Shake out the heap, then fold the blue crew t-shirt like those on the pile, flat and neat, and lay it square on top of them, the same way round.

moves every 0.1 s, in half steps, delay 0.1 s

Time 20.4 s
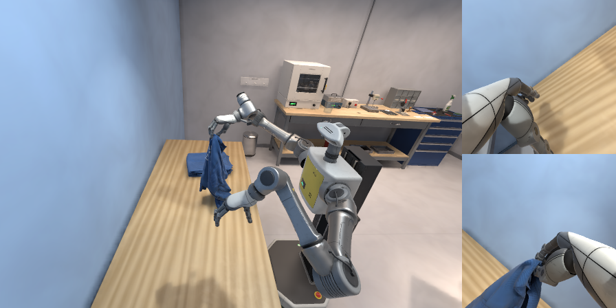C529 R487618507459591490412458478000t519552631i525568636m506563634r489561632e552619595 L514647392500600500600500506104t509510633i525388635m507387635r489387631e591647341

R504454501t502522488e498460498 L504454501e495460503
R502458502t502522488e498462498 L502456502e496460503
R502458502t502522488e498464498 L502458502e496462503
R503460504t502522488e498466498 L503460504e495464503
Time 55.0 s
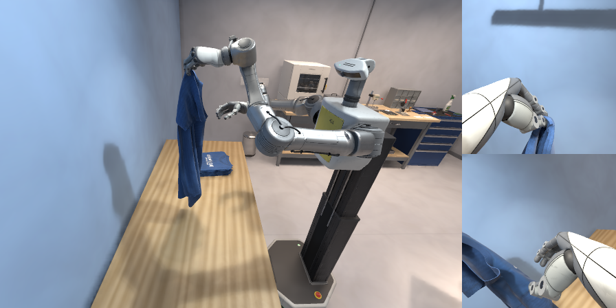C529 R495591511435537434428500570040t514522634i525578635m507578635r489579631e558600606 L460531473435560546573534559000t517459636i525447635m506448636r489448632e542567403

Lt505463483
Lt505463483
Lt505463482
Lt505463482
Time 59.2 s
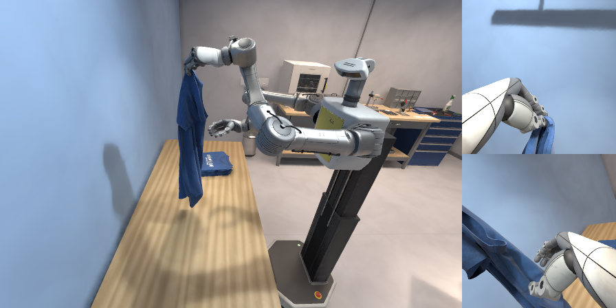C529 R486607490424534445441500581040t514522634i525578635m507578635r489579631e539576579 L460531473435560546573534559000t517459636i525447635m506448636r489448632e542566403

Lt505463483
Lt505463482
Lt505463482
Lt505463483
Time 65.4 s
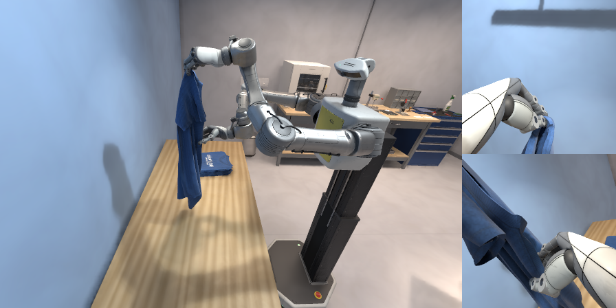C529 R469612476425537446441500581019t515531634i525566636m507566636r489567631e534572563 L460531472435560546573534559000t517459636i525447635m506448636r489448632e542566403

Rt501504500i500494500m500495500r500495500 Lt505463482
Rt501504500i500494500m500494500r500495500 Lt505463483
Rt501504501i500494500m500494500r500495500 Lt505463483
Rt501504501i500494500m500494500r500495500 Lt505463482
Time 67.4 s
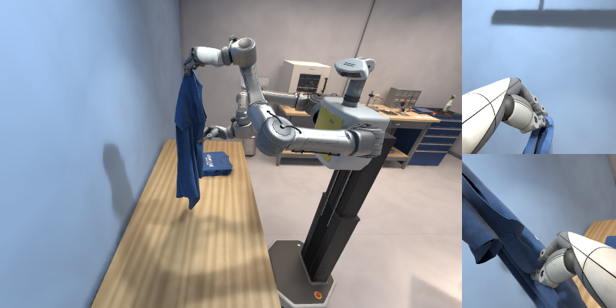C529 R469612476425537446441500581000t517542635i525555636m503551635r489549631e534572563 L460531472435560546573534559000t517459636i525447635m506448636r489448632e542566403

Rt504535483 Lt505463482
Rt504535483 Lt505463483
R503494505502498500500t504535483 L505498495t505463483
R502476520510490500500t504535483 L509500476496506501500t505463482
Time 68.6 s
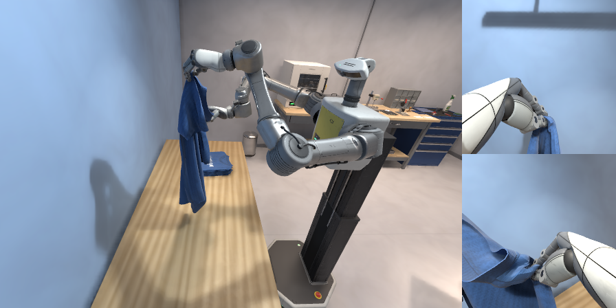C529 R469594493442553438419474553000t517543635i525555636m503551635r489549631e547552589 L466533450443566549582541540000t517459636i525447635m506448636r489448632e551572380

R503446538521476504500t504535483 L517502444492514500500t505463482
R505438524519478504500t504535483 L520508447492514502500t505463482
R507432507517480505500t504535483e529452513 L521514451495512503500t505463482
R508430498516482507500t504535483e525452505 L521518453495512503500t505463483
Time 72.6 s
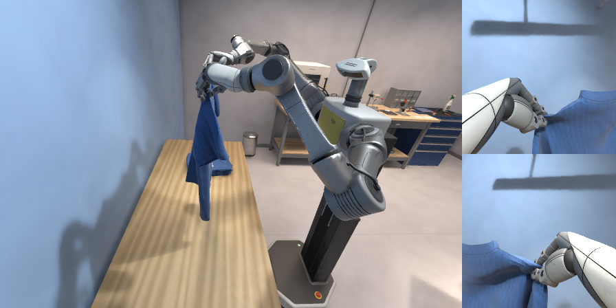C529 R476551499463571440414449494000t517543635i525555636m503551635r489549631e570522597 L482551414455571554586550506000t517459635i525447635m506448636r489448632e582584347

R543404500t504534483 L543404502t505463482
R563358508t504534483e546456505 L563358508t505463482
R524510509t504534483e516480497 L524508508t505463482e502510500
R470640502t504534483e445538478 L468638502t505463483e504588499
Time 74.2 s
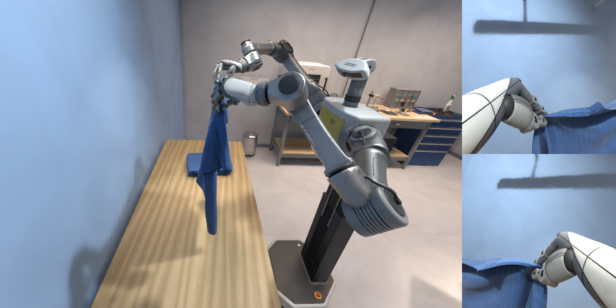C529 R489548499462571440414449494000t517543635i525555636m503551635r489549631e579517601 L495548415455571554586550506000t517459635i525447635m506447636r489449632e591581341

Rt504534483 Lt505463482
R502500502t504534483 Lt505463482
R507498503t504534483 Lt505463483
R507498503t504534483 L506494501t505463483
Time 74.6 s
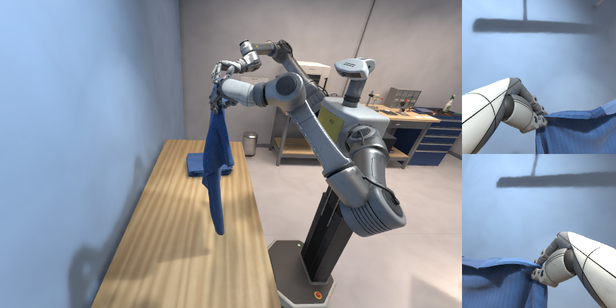C529 R488549499463571440414450494000t517543635i525555636m503551635r489549631e579517601 L494548415455571554587550506000t517459635i525447635m506447636r489449632e590581341

R505498503t504534483 L504496501t505463482
Rt504534483 Lt505463482
Rt504534483 Lt505463482
Rt504534483 Lt505463482
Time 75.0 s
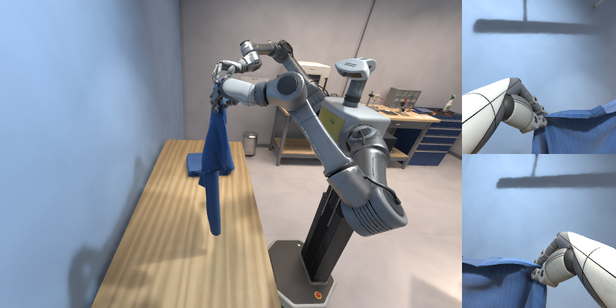C529 R488548499463571440414450494000t517543635i525555636m503551635r489549631e579517601 L494548415455571554586550506000t517459635i525447635m506447636r489449632e590581341

Rt504534483 Lt505463483
Rt504534483 Lt505463483
Rt504534483 Lt505463482
Rt504534483 Lt505463482
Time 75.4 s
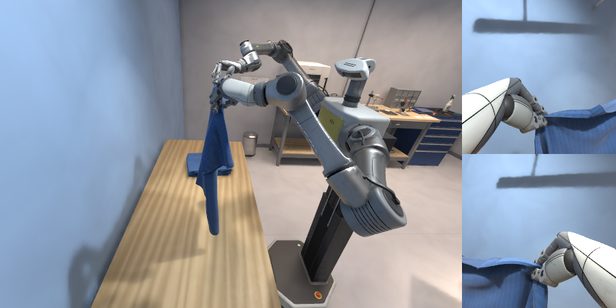C529 R488548499463571440414450494000t517543635i525555636m503551635r489549631e579517602 L494548415455571554586550506000t517459635i525447635m506447636r489449632e590581341

Rt504534483 Lt505463482
Rt504534483 Lt505463482
Rt504534483 Lt505463482
Rt504534483 Lt505463483
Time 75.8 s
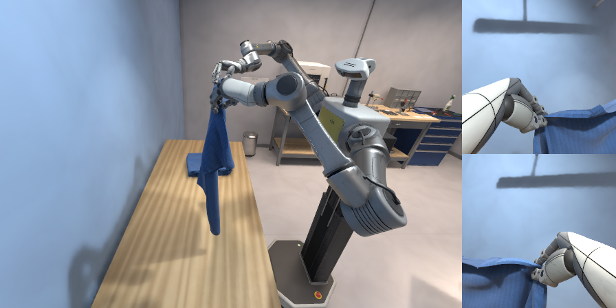C529 R488548499463571440414450494000t517543635i525555636m503551635r489549631e579517601 L494548415455571554586550506000t517459635i525447635m506447636r489449632e590581341

Rt504534483 Lt505463483
Rt504534483 Lt505463482
Rt504534483 Lt505463482
Rt504534483 Lt505463482
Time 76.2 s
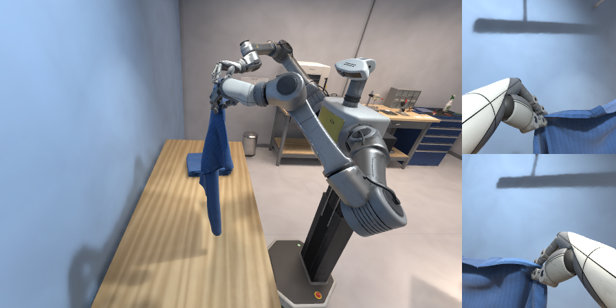C529 R488548499463571440414450494000t517543635i525555636m503551635r489549631e579517601 L494548415455571554586550506000t517459635i525447635m506447636r489449632e590581341

Rt504534483 Lt505463482
Rt504534483 Lt505463482
Rt504534483 Lt505463482
Rt504534483 Lt505463483
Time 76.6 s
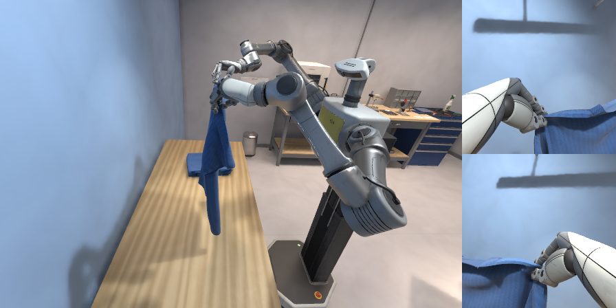C529 R488548499463571440414450494000t517543635i525555636m503551635r489549631e579517601 L494548415455571554586550506000t517459635i525447635m506447636r489449632e590581341

Rt504534483 Lt505463483
Rt504534483 Lt505463482
Rt504534483 Lt505463482
Rt504534483 Lt505463482
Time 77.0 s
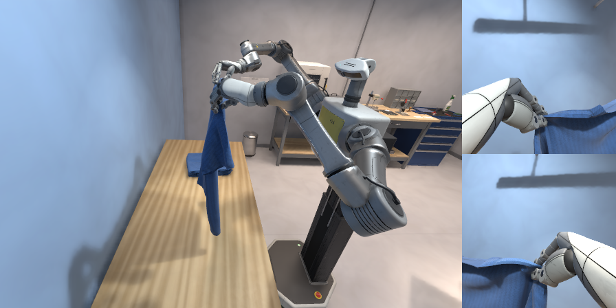C529 R488548499463571440414450494000t517543635i525555636m503551635r489549631e579517601 L494548415455571554586550506000t517459635i525447635m506447636r489449632e590581341

Rt504534483 Lt505463482
Rt504534483 Lt505463482
Rt504534483 Lt505463482
Rt504534483 Lt505463482
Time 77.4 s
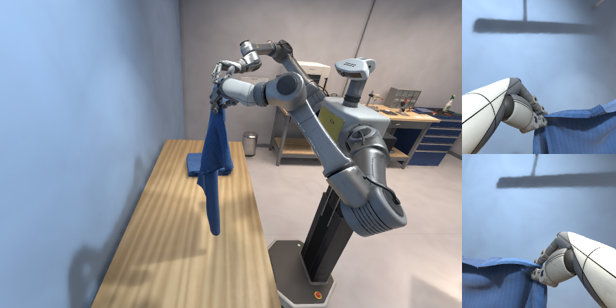C529 R488548499463571440414450494000t517543635i525555636m503551635r489549631e579517601 L494548415455571554586550506000t517459635i525447635m506447636r489449632e590581341

Rt504534483 Lt505463482
Rt504534483 Lt505463482
Rt504534483 Lt505463482
Rt504534483 Lt505463482
Rt504534483 Lt505463482
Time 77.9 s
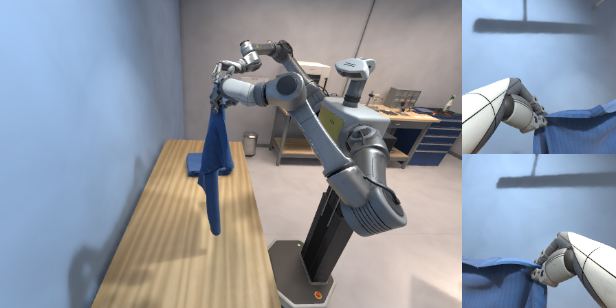C529 R488548499463571440414450494000t517543635i525555636m503551635r489549631e579517601 L494548415455571554586550506000t517459635i525447635m506447636r489449632e590581341

Rt504534483 Lt505463482 B497501500
Rt504534483 Lt505463482 B489504500
Rt504534483 Lt505463482 B477508500
Rt504534483 Lt505463482 B465512500
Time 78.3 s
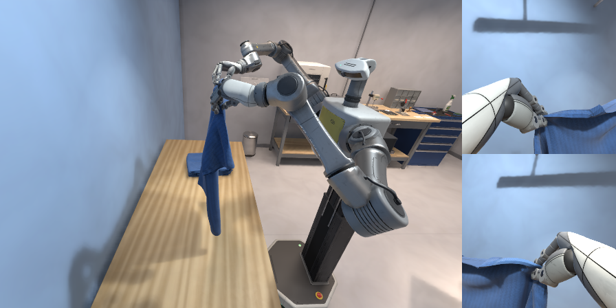C529 R491550499463571440413450494000t517543635i525555636m503551635r489549631e584517600 L497549414456571554587549506000t517459635i525447635m506447636r489449632e595581340

Rt504534483 Lt505463482 B454515500
Rt504534483 Lt505463482 B446518500
Rt504534483 Lt505463482 B440519500
Rt504534483 Lt505463482 B437521500
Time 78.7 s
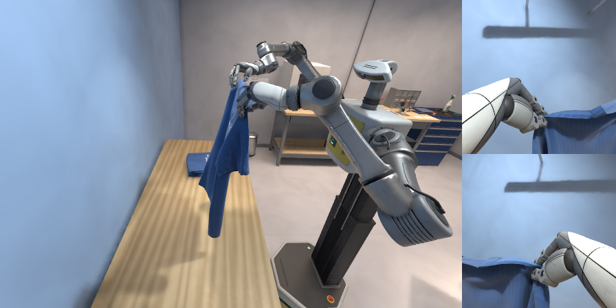C529 R516548492463571440414449494000t517543635i525555636m503551635r489549631e606517595 L522548408455571554586550506000t517459635i525447635m506447636r489449632e617581334

Rt504534483 Lt505463482 B437521500
Rt504534483 Lt505463483 B440520500
Rt504534483 Lt505463483 B445518501
Rt504534483 Lt505463482 B453516501
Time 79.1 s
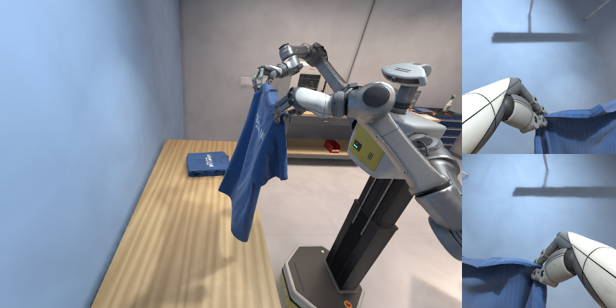C529 R537548486463571440414450494000t517543635i525555636m503551635r489549631e625517589 L543548401455571555586550506000t517459635i525447635m506447636r489449632e636581329

Rt504534483 Lt505463482 B462513500
Rt504534483 Lt505463482 B473509500
Rt504534483 Lt505463482 B485504500
Rt504534483 Lt505463482
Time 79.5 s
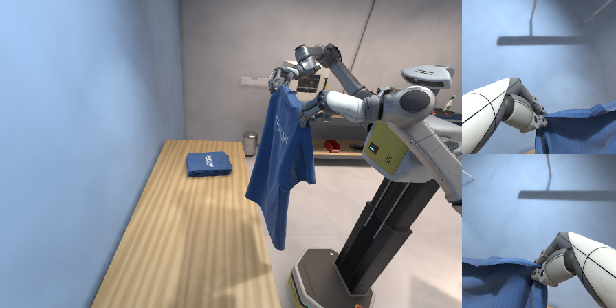C529 R553548481463571440414449494000t517543635i525555636m503551635r489549631e642517584 L559548397455571554586550506000t517459635i525447635m506447636r489449632e654582324

Rt504534483 Lt505463482
Rt504534483 Lt505463483
Rt504534483 Lt505463483
Rt504534483 Lt505463482
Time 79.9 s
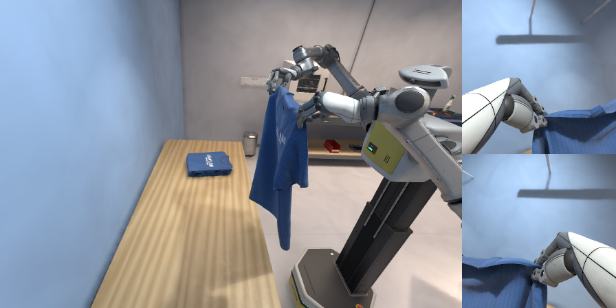C529 R551549482463571440414450494000t517543635i525555636m503551635r489549631e643517584 L557549398455571554587550506000t517459635i525447635m506447636r489449632e654581324

Rt504534483 Lt505463482
Rt504534483 Lt505463482
Rt504534483 Lt505463482
Rt504534483 Lt505463482
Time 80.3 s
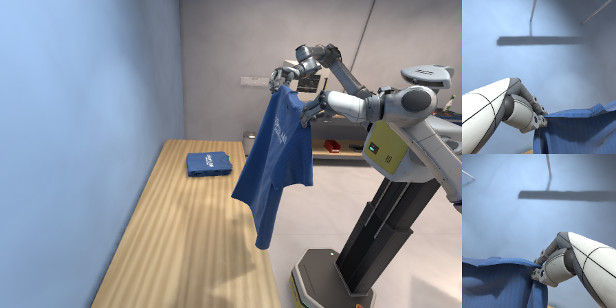C529 R553548482463571440414450494000t517543635i525555636m503551635r489549631e643517584 L559548397455571554586550506000t517459635i525447635m506447636r489449632e655581324

Rt504534483 Lt505463482
Rt504534483 Lt505463482
Rt504534483 Lt505463482
Rt504534483 Lt505463482
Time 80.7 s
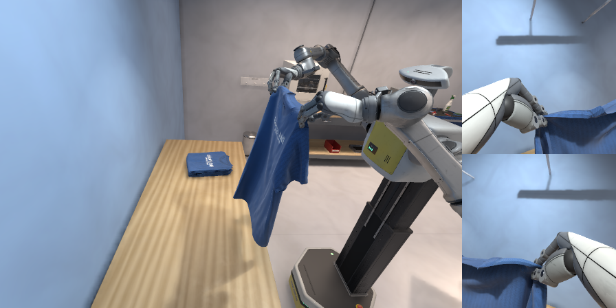C529 R552549482463571440414450494000t517543635i525555636m503551635r489549631e643517584 L558548398455571554586550506000t517459635i525447635m506447636r489449632e655581324

Rt504534483 Lt505463482
Rt504534483 Lt505463482
Rt504534483 Lt505463482
Rt504534483 Lt505463482
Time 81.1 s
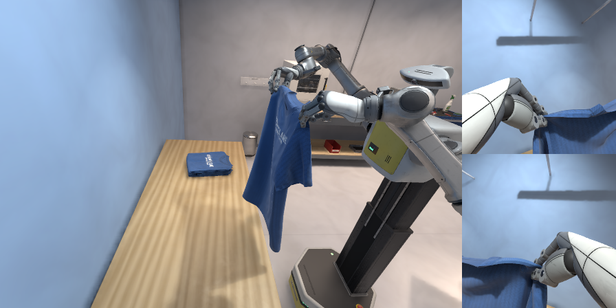C529 R552548482463571440414450494000t517543635i525555636m503551635r489549631e643517584 L558548397455571554586550506000t517459635i525447635m506447636r489449632e654581324

Rt504534483 Lt505463482
Rt504534483 Lt505463482
Rt504534483 Lt505463482
Rt504534483 Lt505463482
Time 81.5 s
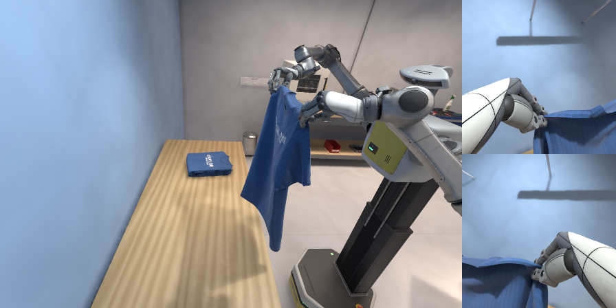C529 R552548482463571440414450494000t517543635i525555636m503551635r489549631e643517584 L558548398455571554586550506000t517459635i525447635m506447636r489449632e655581324

Rt504534483 Lt505463482
Rt504534483 Lt505463482
Rt504534483 Lt505463482
Rt504534483 Lt505463482
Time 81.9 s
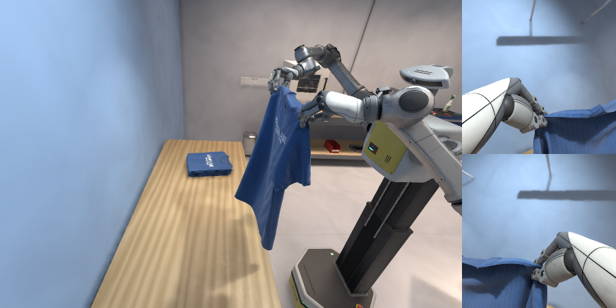C529 R552549482463571440414450494000t517543635i525555636m503551635r489549631e643517584 L558548397455571554586550506000t517459635i525447635m506447636r489449632e654581324

Rt504534483 Lt505463482
Rt504534483 Lt505463482
Rt504534483 Lt505463482
Rt504534483 Lt505463482
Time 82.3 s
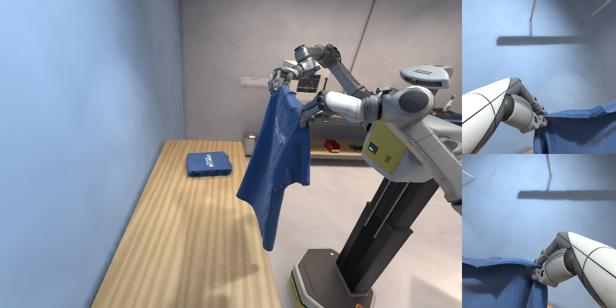C529 R552548482463571440414450494000t517543635i525555636m503551635r489549631e643517584 L558548398455571554586550506000t517459635i525447635m506447636r489449632e655581324

Rt504534483 Lt505463482
Rt504534483 Lt505463482
Rt504534483 Lt505463482
Rt504534483 Lt505463482
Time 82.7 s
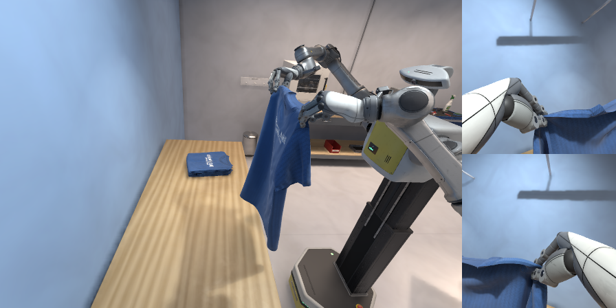C529 R552548482463571440414450494000t517543635i525555636m503551635r489549631e643517584 L558548397455571554586550506000t517459635i525447635m506447636r489449632e654581324

Rt504534483 Lt505463482
Rt504534483 Lt505463482
Rt504534483 Lt505463482
Rt504534483 Lt505463482
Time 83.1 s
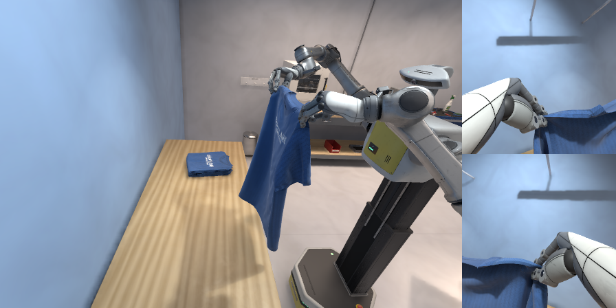C529 R552548482463571440414450494000t517543635i525555636m503551635r489549631e643517584 L558548398455571554586550506000t517459635i525447635m506447636r489449632e654581324

Rt504534483 Lt505463482e505488497
Rt504534483 Lt505463482e528456486
Rt504534483 Lt505463482e540432484
Rt504534483 L506496501t505463482e544428485
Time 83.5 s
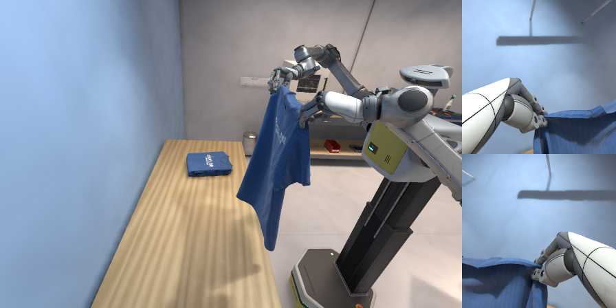C529 R552549482463571440414450494000t517543635i525555636m503551635r489549631e643517584 L558548398455571554586550506000t517459635i525447635m506447636r489449632e657577323

Rt504534483 Lt505463482e539428492
Rt504534483 Lt505463482e536436495
Rt504534483 Lt505463482e529442500
Rt504534483 Lt505463482e523448504
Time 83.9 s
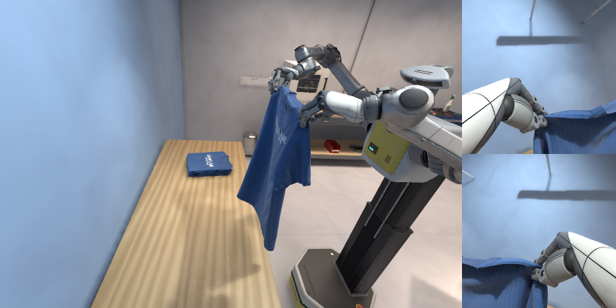C529 R552548482463571440414450494000t517543635i525555636m503551635r489549631e643517584 L558548398455571554586550506000t517459635i525447635m506447636r489449632e668559320

Rt504534483 Lt505463482e519454504
Rt504534483 Lt505463482e515460505
Rt504534483 Lt505463482e514460507
Rt504534483 Lt505463482e512462508
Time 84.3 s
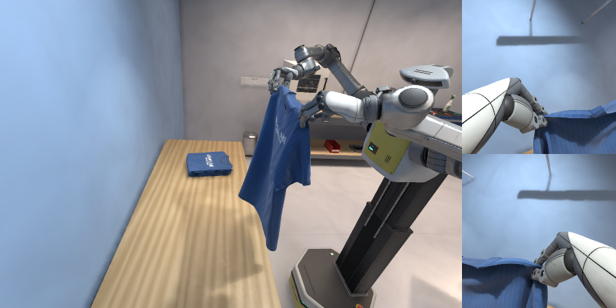C529 R552549482463571440414450494000t517543635i525555636m503551635r489549631e643517584 L558548398455571554586550506000t517459635i525447635m506447636r489449632e673550321

Rt504534483 Lt505463482e510466508
Rt504534483 Lt505463482e508468509
Rt504534483 Lt505463482e506470509
R509500506t504534483 L509498506t505463482e507474507
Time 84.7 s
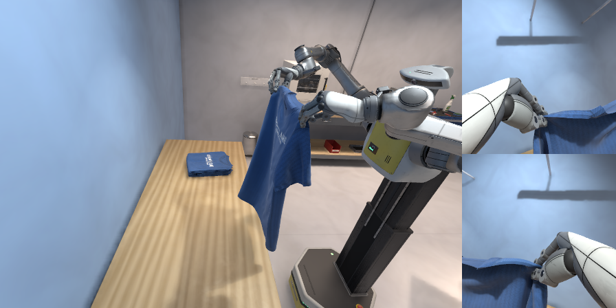C529 R552548482463571440414450494000t517543635i525555636m503551635r489549631e643517584 L558548398455571554586550506000t517459635i525447635m506447636r489449632e676543323

R526504519t504534483 L526504519t505463482e509488502
R541508533t504534483 L541508531t505463482
R549508539t504534483 L546510538t505463482
R549510539t504534483 L547510540t505463482
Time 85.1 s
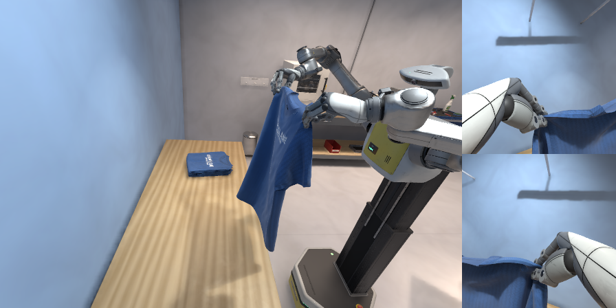C529 R557550486463571440414450494000t517543635i525555636m503551635r489549631e646518588 L563550401455571554586550506000t517459635i525447635m506447636r489449632e678542323

R546512536t504534483 L544510538t505463482
R543512534t504534483 L544512536t505463482
R543512534t504534483 L543512534t505463482
R545512534t504534483 L543512534t505463482
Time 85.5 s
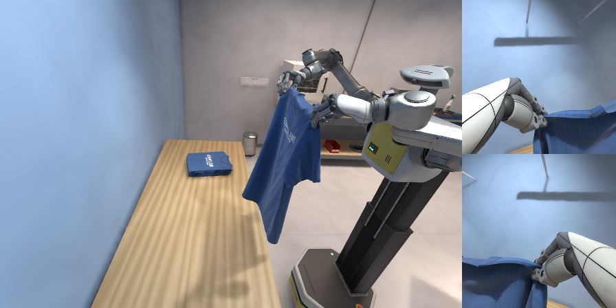C529 R567553494462571440414449494000t517543635i525555636m503551635r489549631e656524598 L573553410455571554586550506000t517459635i525447635m506447636r489449632e681543321

R547510533t504534483 L544512536t505463482
R548510535t504534483 L546510536t505463482
R546512536t504534483 L546510536t505463482e501490504
R538516529502500498500t504534483 L537516531t505463482e506472509
